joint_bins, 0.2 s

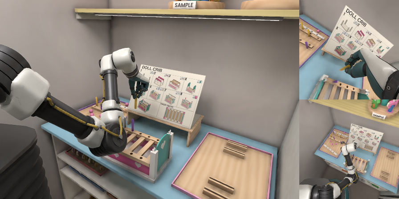R joints 26 32 116 18 -104 37, 492 -388 262, 4 6 -100, 87 -48 0, 3, tips 14 38 125, 24 58 126, 6 56 125, -10 41 61, -22 40 56. Torso joints 351. Base. Camera -318 -541 601, 91 10 -40, 12 -99 3

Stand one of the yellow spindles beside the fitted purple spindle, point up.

100 144 139 124 133 157 0 128 128 128 128 128 128 128 128 128 128 128 128 128 128 128 128 128 128 128
